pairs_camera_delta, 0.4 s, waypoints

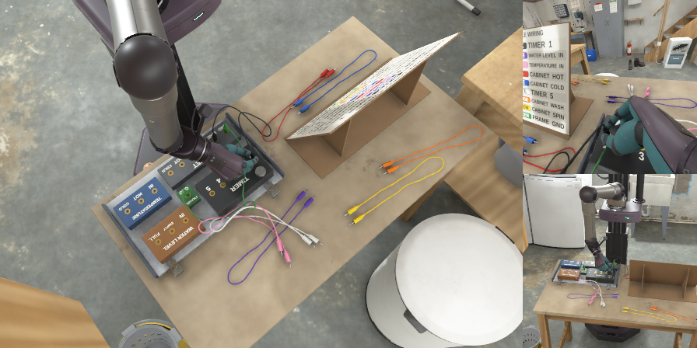R -25 -44 1189, 55 -12 83, 64 70 -32, 2, tips 15 34 125, 16 56 126, 7 45 63, -10 43 56, -22 42 51. Base. Camera 1149, -5 -38 -92

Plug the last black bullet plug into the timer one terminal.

position x=+0 y=+1 z=+3 rotation rx=+0.0 ry=-0.1 rz=+0.0 grip=-1 thumb thumb_x=+1 thumb_y=+9 thumb_z=-3 index index_x=+1 index_y=-10 index_z=-3 middle middle_x=+0 middle_y=+0 middle_z=+0 ring ring_x=+0 ring_y=+0 ring_z=+0 little little_x=+0 little_y=+0 little_z=+0 | base forward=+0 left=+0 turn_left=+0.0
